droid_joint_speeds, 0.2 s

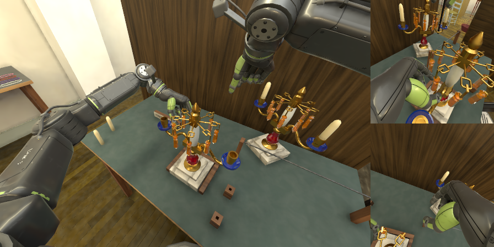R joints 115 24 -84 96 76 -98 104, 518 -52 370, 13 22 -97, 87 -50 0, 19, tips 15 23 124, 15 71 126, 6 43 74, -10 40 66, -22 39 59. L joints 78 37 -67 71 127 -83 -11, 483 105 225, -61 -33 -72, -50 87 2, 19, tips 15 -23 124, 16 -71 125, 7 -43 69, -10 -41 62, -21 -40 55. Torso joints 345. Base. Head 12 42. Camera 105 18 570, 73 15 -67, 21 -98 0

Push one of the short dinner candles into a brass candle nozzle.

[0.00, 0.00, 0.00, 0.00, 0.00, 0.00, 0.00, 0.80, 0.000, 0.000, 0.000, 0.000, 0.000, 0.000, 0.000, 0.000, 0.000, 0.000, 0.000, 0.000, 0.000, 0.000, 0.000, 0.00, -0.01, 0.00, -0.02, 0.00, -0.01, -0.01, 0.79, 0.000, 0.000, 0.000, -0.005, 0.005, 0.000, -0.005, 0.000, 0.006, 0.000, 0.000, 0.000, 0.000, 0.000, 0.000, 0.000, 0.000, 0.000, 0.00, 0.00, 0.00]
